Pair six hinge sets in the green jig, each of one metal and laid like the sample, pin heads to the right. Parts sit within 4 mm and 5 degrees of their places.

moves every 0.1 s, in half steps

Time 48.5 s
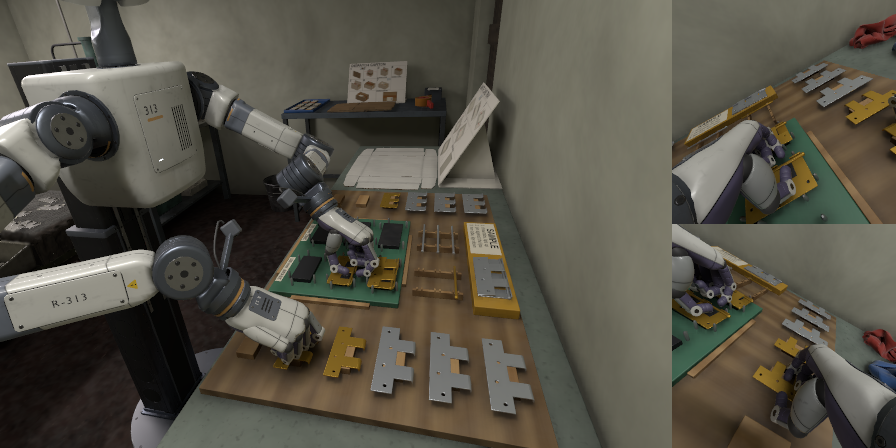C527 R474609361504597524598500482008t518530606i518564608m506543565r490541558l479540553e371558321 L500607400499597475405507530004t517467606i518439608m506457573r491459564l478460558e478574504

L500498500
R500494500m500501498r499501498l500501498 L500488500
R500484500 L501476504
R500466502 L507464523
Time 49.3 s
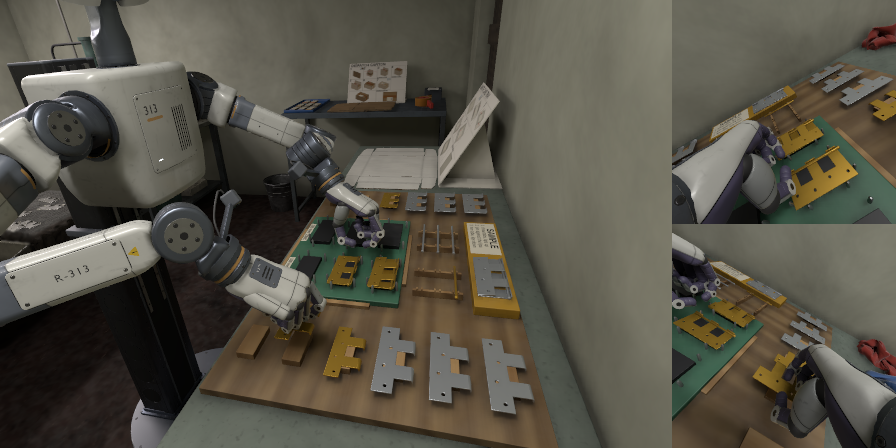C527 R476598365505597524598499483009t518530606i518564608m506544563r490543556l478542551e374558321 L506599417499597475405507530004t517467606i518439608m506457574r491459566l479461560e481570516

R525482564502500498500 L536500611500500498500e487488611
R528494570 L534502612e480486608
R528496572502500498500 L534502612e474482607
R528496572499500496500 L536500611e469476604
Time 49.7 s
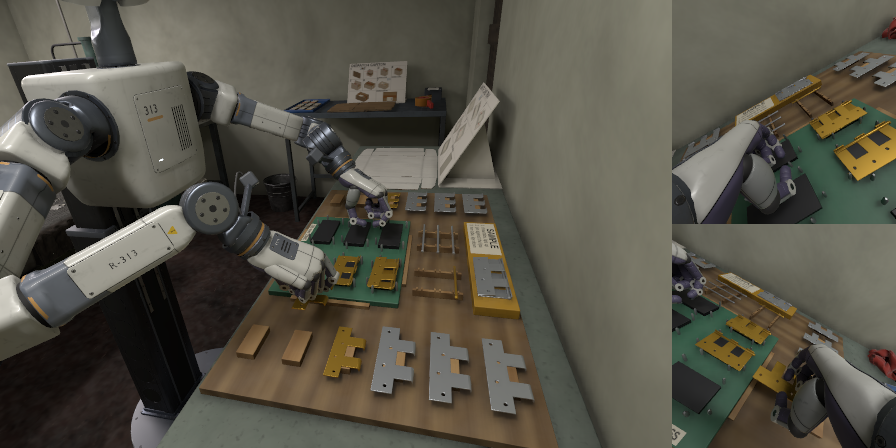C527 R482596379506597525598498483009t518530607i518564608m506544563r490543556l478542551e385569325 L513599439500597474405508530004t517467606i518439608m506457574r491459566l479461560e477567538

R528498572 L536500611
R528498570500500498500 L536500613500498500500
R528498570502500498500 L536502611
R526498570 L536502611
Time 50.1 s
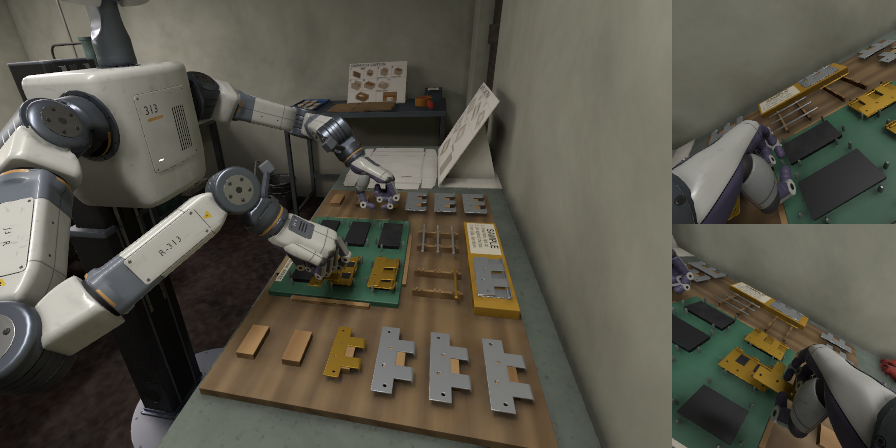C527 R487596393508596525598496482009t518530607i518564608m506544563r490543556l478542551e398578333 L520599461501597474405508530004t517467606i518439608m506457574r491459566l479461560e469562557

R526500570500500498500 L536500611
R525506566499500496500 L534500614e451460571
R524512559 L534502612e451456564
R514520538 L533504606
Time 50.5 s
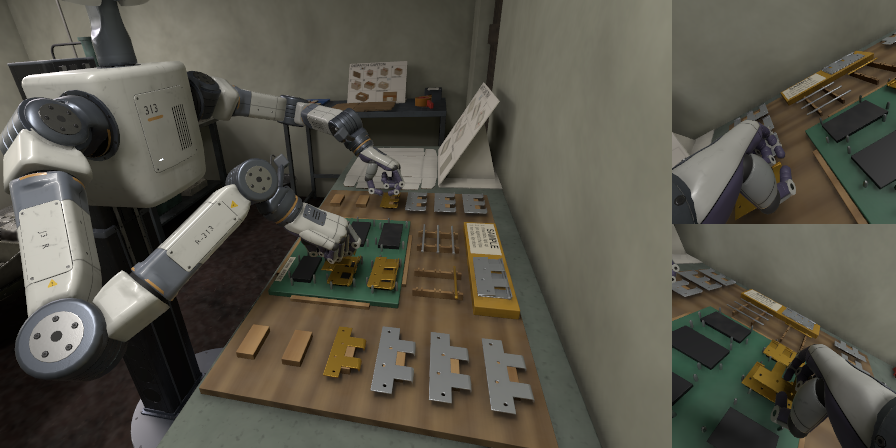C527 R492597405510596525598495482009t518530607i518564608m506544563r490543556l478542551e409584342 L527599483500597474405508529004t517467606i518439608m506457574r491459566l479461560e460555572

R505522517 L530510594500500498500
R500516502 L521520565
R500506500 L511526535
L504522511
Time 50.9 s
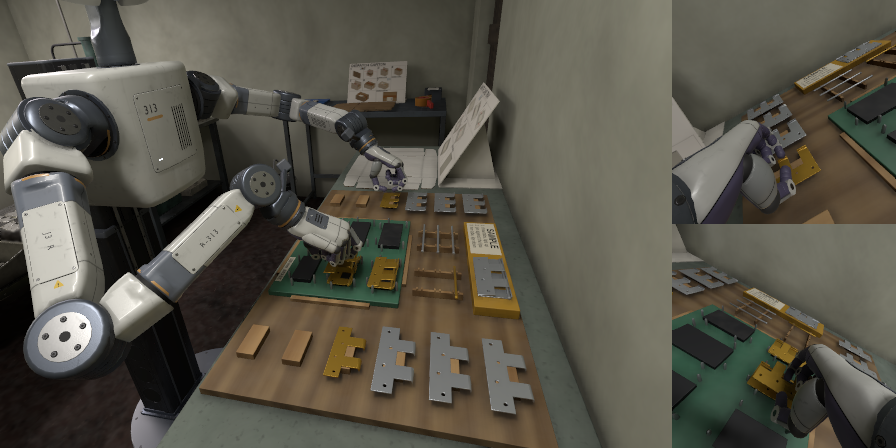C527 R493600407510596525598495482009t518530607i518564608m506544563r490543556l478542551e409586344 L531602494501597474405509530004t517467606i518439608m506457574r491459566l479461560e454551578

hold
hold
hold
R501506506 L500502498t500506500i499494500
R504512511 L502508498t499516502i498483500
